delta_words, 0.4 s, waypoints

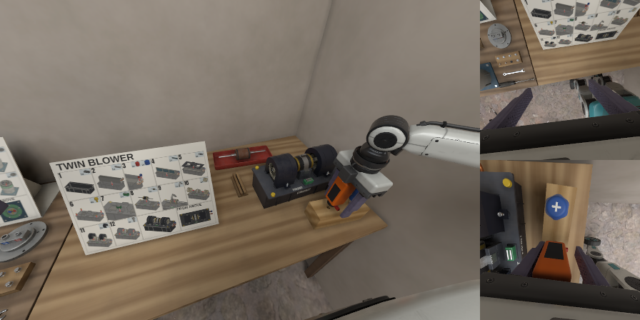R 309 441 288, 0 100 1, 20 0 -98, 69. L -375 175 88, 0 100 0, 97 0 25, 128. Base. Camera 562, 0 67 74, 100 0 0

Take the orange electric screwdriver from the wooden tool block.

R left 3 up 13 away 13 close 7 L right 0 B500500500
